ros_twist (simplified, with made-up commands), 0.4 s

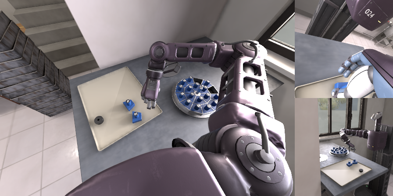R 313 -124 132, 1 -1 -100, -81 59 -1, 30, tips 12 18 105, 20 61 105, 5 61 105, -8 34 56, -18 33 50. Base. Head -20 57. Camera 116 -27 510, 51 -18 -84, -34 -94 0

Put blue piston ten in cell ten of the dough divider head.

twist: {linear: {x: 0.011, y: 0.163, z: -0.061}, angular: {x: 0.01, y: 0.01, z: 1.01}}
gripper: {position: 0.030}
thumb: {thumb_x: 0.000, thumb_y: 0.000, thumb_z: 0.000}
index: {index_x: 0.000, index_y: 0.000, index_z: 0.000}
middle: {middle_x: 0.000, middle_y: 0.000, middle_z: 0.000}
ring: {ring_x: 0.000, ring_y: 0.000, ring_z: 0.000}
little: {little_x: 0.000, little_y: 0.000, little_z: 0.000}
cmd_vel: {linear: {x: 0.000, y: 0.000}, angular: {z: 0.000}}
head: {pan: 0.00, tilt: 0.00}
